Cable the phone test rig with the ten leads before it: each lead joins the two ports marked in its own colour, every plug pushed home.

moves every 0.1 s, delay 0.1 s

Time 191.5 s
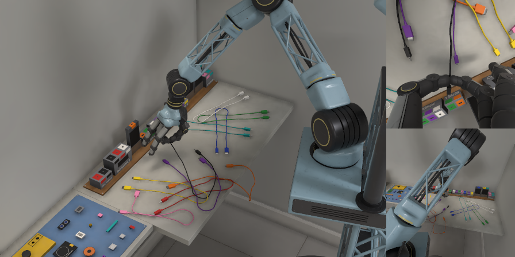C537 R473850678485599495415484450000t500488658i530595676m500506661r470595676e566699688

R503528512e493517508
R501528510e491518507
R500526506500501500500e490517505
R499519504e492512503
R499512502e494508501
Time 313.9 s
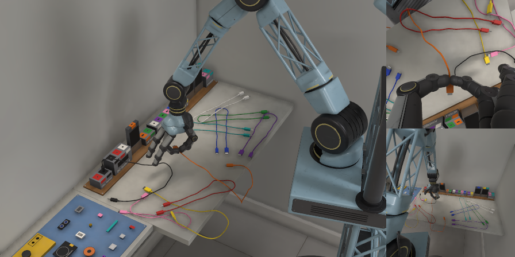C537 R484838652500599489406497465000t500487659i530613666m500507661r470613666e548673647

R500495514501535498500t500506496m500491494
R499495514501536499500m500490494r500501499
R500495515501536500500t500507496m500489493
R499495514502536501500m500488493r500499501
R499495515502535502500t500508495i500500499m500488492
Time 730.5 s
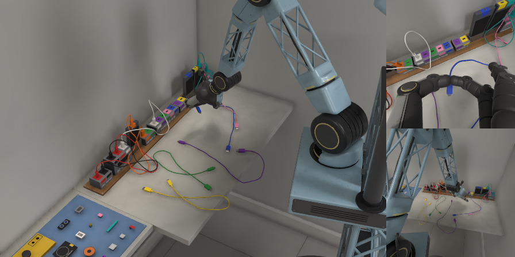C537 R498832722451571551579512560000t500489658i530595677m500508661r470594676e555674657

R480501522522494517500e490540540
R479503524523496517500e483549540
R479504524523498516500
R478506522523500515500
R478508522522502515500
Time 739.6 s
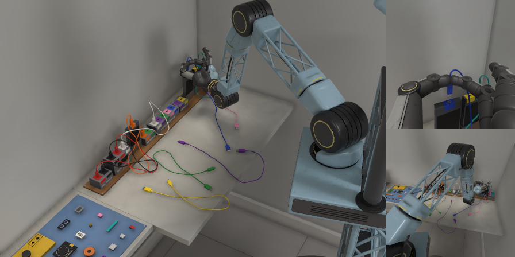C537 R491817780442486580581500559000t500489659i530594676m500507661r470595676e551717690

Rt500511493i500498501m500482488r500497501
Ri500501500r500501500
hold
hold
R501503499
R501506498i500501499r500501499
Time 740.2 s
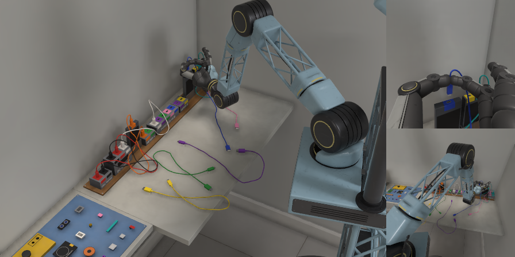C537 R491817779442486580581500559000t500489659i530593677m500507661r470593677e551717690

R501508497501500500500
R501507497
R501506499
R499504501
R498503502
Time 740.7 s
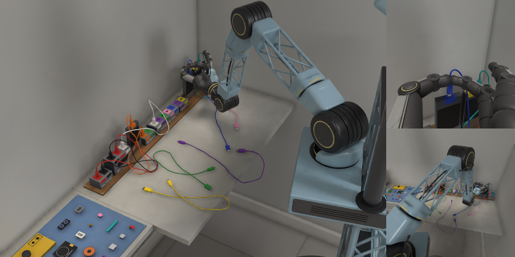C537 R491821779442485580581500559000t500489659i530594676m500507661r470594676e550720691

R498503502
R499503503
R499503502
R499503501t500513491m500478485
R500503500i500501500m500479486r500501500
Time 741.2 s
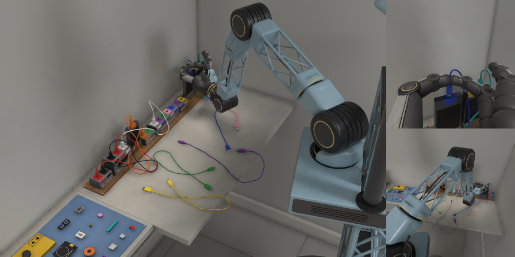C537 R490822780442485580581500559000t500489659i530594676m500507661r470594676e550722691

Rt500511493i500505498m500482488r500505498
Rt500512492i500507497m500481487r500507497
Ri500508496r500508496
Rt500509494i500508496m500484490r500508496
Rt500507496i500508496m500488493r500508496
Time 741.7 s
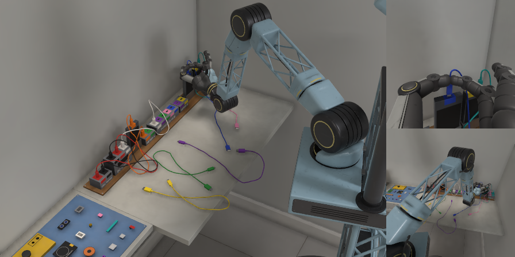C537 R490822780442485580581500559000t500489659i530603672m500507661r470603672e550722691

Rt500505497i500508495m500492495r500508495
Rt500504497i500508495m500493496r500508495
Ri500507495r500507495
R500502499
R501503498t500505497m500491495
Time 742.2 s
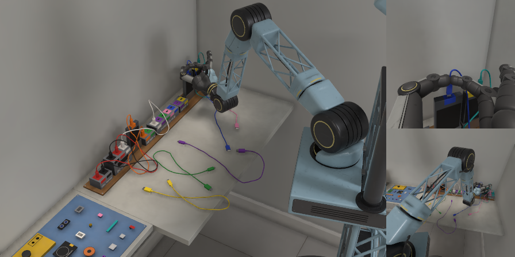C537 R490822780442485580581500559000t500488659i530614665m500507662r470614665e550722691

R501504497
R501505497t500506496m500490494
R501507498t500507495i500499500m500489493r500499500
R501508499
R501509499t500508495i500499501m500487492r500499501
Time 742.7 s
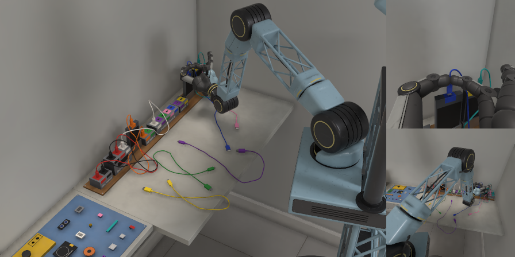C537 R491822779442485580581500559000t500488659i530614665m500507662r470614665e550722692

R500510499
R500511499t500509494i500498502m500486491r500499501
hold
Rt500510493m500484489r500498502
hold
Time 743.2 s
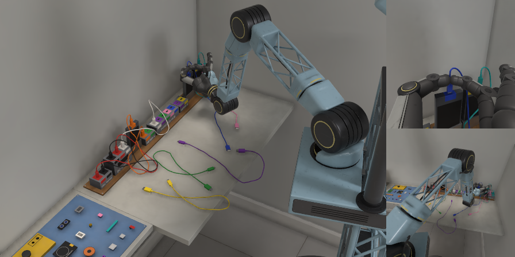C537 R491824779442485580581500559000t500488659i530613667m500508662r470613666e550724692

Rt500511492i500498501m500483488r500497502
Rm500482488r500501499
hold
Rt500513492i500498501m500481487r500499500
Rt500513491m500480486r500497502
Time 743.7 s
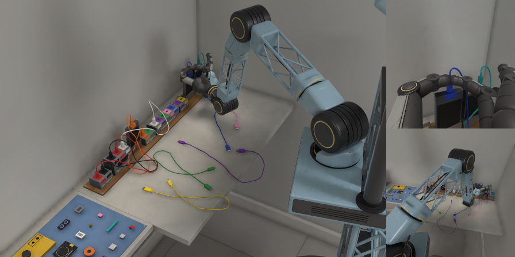C537 R491824779442485580581500559000t500488659i530609668m500508662r470612667e550724692

Ri500498501m500479485r500496503
hold
Rt500514490i500498501m500478484r500497502
R501508499t500515490i500498501m500477484r500499500
R501510499e495508500
R501511499t500516489i500498501m500476482r500498501
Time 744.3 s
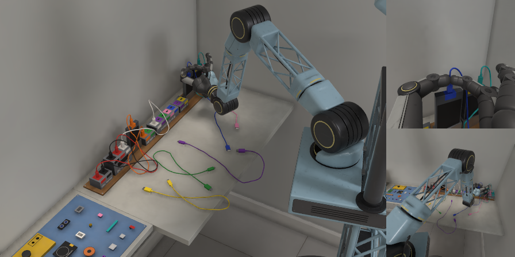C537 R491824779442485580581500559000t500488660i530607669m500508662r470608670e549724692

R500510499
R501507499t500517488i500498502m500474481r500497502
R501504499
R500502499i500498502m500473479r500497501
R500501499
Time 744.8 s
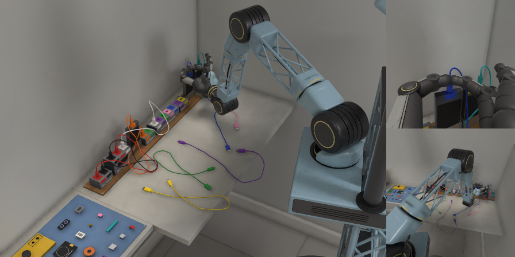C537 R491824779442485580581500559000t500488660i530605671m500508662r470605671e549723691

R501500499t500518487i500498501m500472478r500498501
R501499499
Rt500519486i500498501m500470477r500498501
hold
Rt500520485i500498501m500469475r500498501
hold
Rt500521485i500497501m500468474r500498501
hold
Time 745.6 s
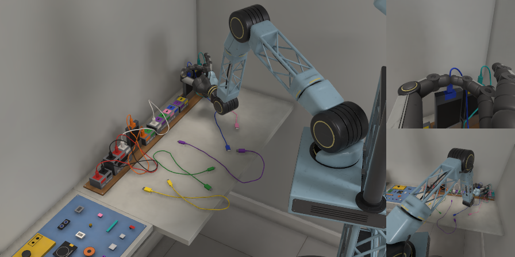C537 R491824779442485580581500559000t500489660i530598675m500508662r470599674e549723691

Rt500521484i500498501m500467473r500498501
Rt500522483i500498501m500466472r500498501
Ri500499501
Rt500515488i500506497m500475480r500506497
R501500499t500502495i500518489m500493492r500518489
R503500496t500493499i500520487m500507497r500518489
R506500492t500492499i500518487m500510498r500516489
R509501486t500492499i500512491m500510499r500511492
